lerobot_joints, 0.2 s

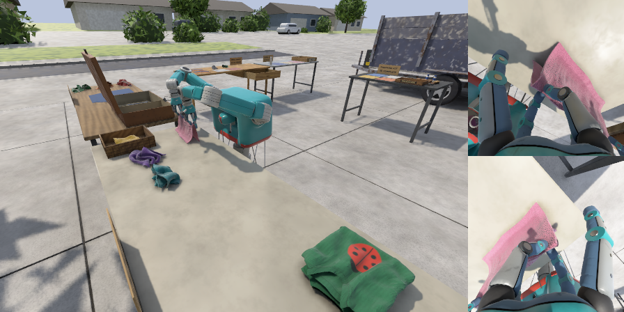R joints 119 96 -99 131 -63 87 58, 322 -331 126, -10 0 -100, -99 6 10, 2, tips 0 -5 123, 75 0 122, 0 10 123, -75 0 122. L joints 120 16 -80 84 -60 84 87, 337 -95 130, -11 0 -99, 99 -6 -11, 1, tips 0 4 124, 75 0 122, 0 -11 124, -75 0 122. Torso joints 299. Base. Camera 892 1174 640, -50 -72 -49, -82 58 -1
{"right_j1.pos": 119.0, "right_j2.pos": 96.1, "right_j3.pos": -98.8, "right_j4.pos": 130.9, "right_j5.pos": -62.6, "right_j6.pos": 87.1, "right_j7.pos": 57.5, "right_grip.pos": 1, "right_thumb_x.pos": 0.0, "right_thumb_y.pos": -5.2, "right_thumb_z.pos": 123.1, "right_index_x.pos": 75.3, "right_index_y.pos": 0.0, "right_index_z.pos": 122.0, "right_middle_x.pos": 0.0, "right_middle_y.pos": 9.8, "right_middle_z.pos": 122.9, "right_ring_x.pos": -75.4, "right_ring_y.pos": 0.0, "right_ring_z.pos": 121.6, "left_j1.pos": 120.4, "left_j2.pos": 16.5, "left_j3.pos": -79.8, "left_j4.pos": 84.3, "left_j5.pos": -59.6, "left_j6.pos": 83.9, "left_j7.pos": 87.5, "left_grip.pos": 1, "left_thumb_x.pos": 0.0, "left_thumb_y.pos": 3.5, "left_thumb_z.pos": 123.6, "left_index_x.pos": 75.4, "left_index_y.pos": 0.0, "left_index_z.pos": 122.0, "left_middle_x.pos": 0.0, "left_middle_y.pos": -11.2, "left_middle_z.pos": 124.3, "left_ring_x.pos": -75.5, "left_ring_y.pos": 0.0, "left_ring_z.pos": 122.0, "t1.pos": 298.5, "forward.pos": 0.0, "left.pos": 0.0, "turn_left.pos": 0.0}

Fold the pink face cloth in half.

{"right_j1.pos": 120.5, "right_j2.pos": 92.5, "right_j3.pos": -97.1, "right_j4.pos": 129.3, "right_j5.pos": -57.3, "right_j6.pos": 89.4, "right_j7.pos": 59.5, "right_grip.pos": 0, "right_thumb_x.pos": 0.0, "right_thumb_y.pos": 11.1, "right_thumb_z.pos": 112.9, "right_index_x.pos": 75.3, "right_index_y.pos": 0.0, "right_index_z.pos": 121.7, "right_middle_x.pos": 0.0, "right_middle_y.pos": -13.2, "right_middle_z.pos": 108.2, "right_ring_x.pos": -75.1, "right_ring_y.pos": 0.0, "right_ring_z.pos": 121.7, "left_j1.pos": 120.3, "left_j2.pos": 20.2, "left_j3.pos": -78.2, "left_j4.pos": 87.6, "left_j5.pos": -56.6, "left_j6.pos": 85.5, "left_j7.pos": 88.7, "left_grip.pos": 0, "left_thumb_x.pos": 0.0, "left_thumb_y.pos": -14.7, "left_thumb_z.pos": 111.5, "left_index_x.pos": 75.6, "left_index_y.pos": 0.0, "left_index_z.pos": 121.5, "left_middle_x.pos": 0.0, "left_middle_y.pos": 15.4, "left_middle_z.pos": 106.4, "left_ring_x.pos": -75.3, "left_ring_y.pos": 0.0, "left_ring_z.pos": 122.1, "t1.pos": 298.5, "forward.pos": -0.2, "left.pos": 0.0, "turn_left.pos": 0.0}
